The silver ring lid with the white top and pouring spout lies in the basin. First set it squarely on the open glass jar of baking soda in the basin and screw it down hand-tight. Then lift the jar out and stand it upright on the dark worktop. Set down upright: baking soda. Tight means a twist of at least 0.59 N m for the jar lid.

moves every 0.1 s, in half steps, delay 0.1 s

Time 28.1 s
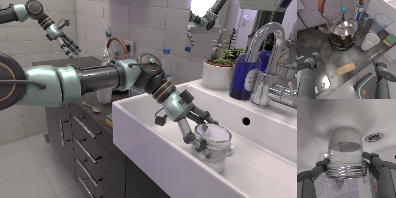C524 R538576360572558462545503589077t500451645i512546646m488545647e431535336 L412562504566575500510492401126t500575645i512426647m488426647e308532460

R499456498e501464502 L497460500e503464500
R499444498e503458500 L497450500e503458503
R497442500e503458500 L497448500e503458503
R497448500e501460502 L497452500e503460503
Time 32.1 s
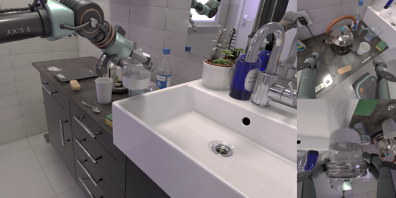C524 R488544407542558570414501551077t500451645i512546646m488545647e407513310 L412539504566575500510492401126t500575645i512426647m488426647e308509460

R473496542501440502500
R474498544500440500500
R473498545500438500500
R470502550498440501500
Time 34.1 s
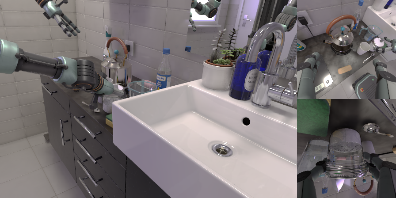C524 R466587445525558578405500530077t500451645i512546647m488545647e400516351 L412539504566575500510492401126t500575645i512426647m488426647e308509460

R500508497
R499504498
R497502497
R500500497
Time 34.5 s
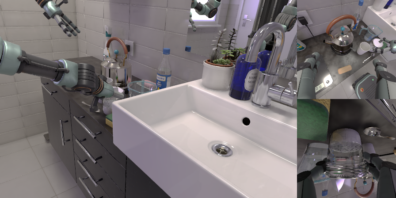C524 R466589446525558578405500530077t500451645i512546647m488545647e401516351 L412539504566575500510492401126t500575645i512426647m488426647e308509460

hold
hold
hold
hold
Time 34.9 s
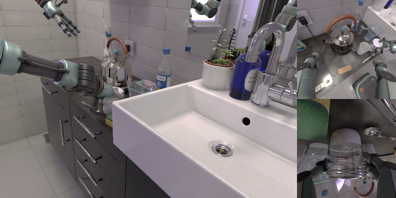C524 R466589446525558578405500531077t500451645i512546646m488545647e402516351 L411539504566575500510492401126t500575645i512426647m488426647e308509460

R497498497t500530496i500474496m500476496
Rt500514500i500488500m500489500
Rt500499500i500501500m500501500
Rt500498500i500502500m500502500
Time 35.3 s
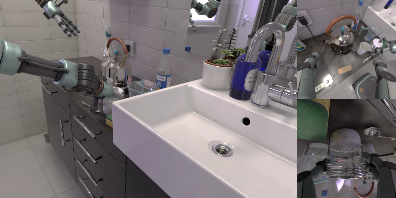C524 R466589446525558578405500530078t500451645i512546646m488545647e401516351 L412539504566575500510492401126t500575645i512426647m488426647e308509460

Rt500497500i500503500m500502500
Rt500497500i500503500m500503500
R498492491t500497500i500503500
R494486484i500502500m500502500
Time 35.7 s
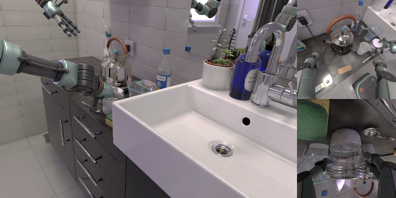C524 R465589446525558578405500530084t500448645i512550647m488549647e401516351 L412539504566575500510492401126t500575645i512426647m488426647e308509460

R492480475i500501500m500501500
R488476465
R486472456
R482468449
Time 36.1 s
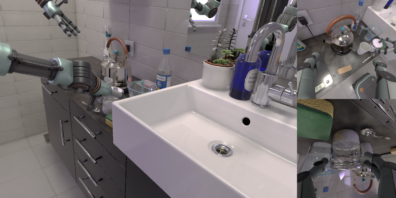C524 R464586441525558578405500531088t500446645i512551647m488552647e397517346 L412539504566575500510492401126t500575645i512426647m488426647e308509460

R482468449t500501500
R485472452
R487478461
R491482471
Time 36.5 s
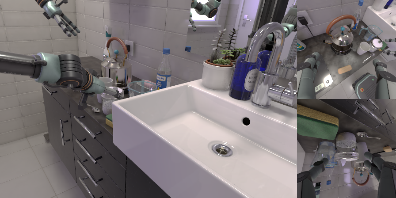C524 R460579430525558578405500531088t500447645i512551647m488552647e389517336 L411539504566575500510492401126t500575645i512426647m488426647e308509460

R496490483
hold
hold
hold
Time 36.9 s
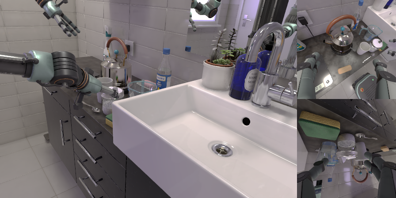C524 R459577426525558578405500530088t500447645i512551647m488552647e387516332 L412539504566575500510492401126t500575645i512426647m488426647e308509460

hold
hold
hold
R502498499
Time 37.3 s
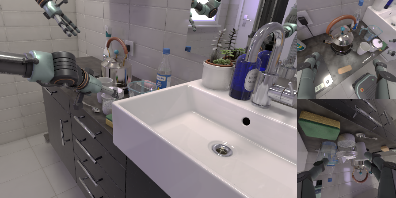C524 R459577426525558578405500530088t500447645i512551647m488552647e387516332 L412539504566575500510492401126t500575645i512426647m488426647e308509460

hold
hold
hold
hold
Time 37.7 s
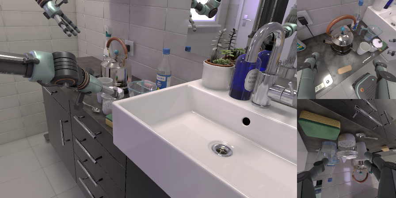C524 R460577426525558578405500530088t500447645i512551647m488552647e388516333 L412539504566575500510492401126t500575645i512426647m488426647e308509460

hold
hold
hold
hold
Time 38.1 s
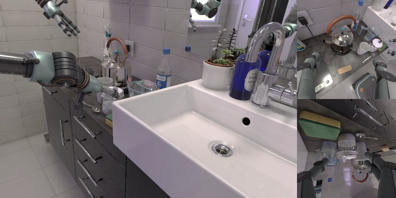C524 R460577426525558578405500530088t500447645i512551647m488552647e388516333 L412539504566575500510492401126t500575645i512426647m488426647e308509460

hold
hold
hold
hold
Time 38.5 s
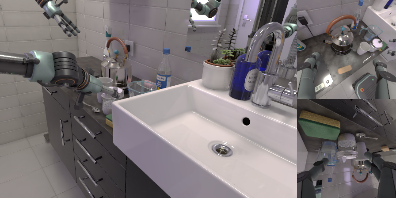C524 R460577426525558578405500530088t500447645i512551647m488552647e388516333 L412539504566575500510492401126t500575645i512426647m488426647e308509460

hold
hold
hold
hold
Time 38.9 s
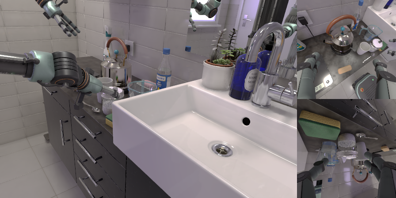C524 R460577426525558578405500530088t500447645i512551647m488552647e388516333 L412539504566575500510492401126t500575645i512426647m488426647e308509460

done
